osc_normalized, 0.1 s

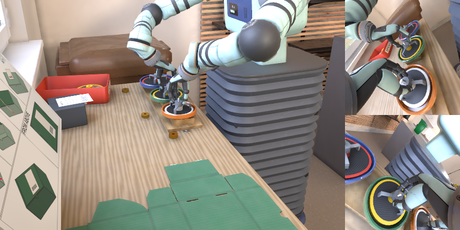R 342 -55 76, 0 0 -100, -100 5 0, 22, tips 14 21 105, 21 57 106, 5 55 105. L 343 89 76, 0 0 -100, -48 88 0, 23, tips 13 -20 105, 21 -54 105, 6 -57 105. Base. Camera 671 1127 529, -25 -87 -42, -96 29 -2

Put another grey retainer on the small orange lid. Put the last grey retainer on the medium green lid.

[0.001, 0.000, 0.043, -0.001, 0.003, 0.014, 0.19, 0.002, -0.035, 0.000, -0.006, 0.044, 0.000, 0.000, 0.039, 0.001, -0.004, 0.004, 0.043, -0.001, 0.002, 0.014, 0.18, 0.000, 0.041, 0.000, 0.000, -0.048, -0.001, 0.000, -0.046, 0.000, 0.000, 0.000, 0.000]
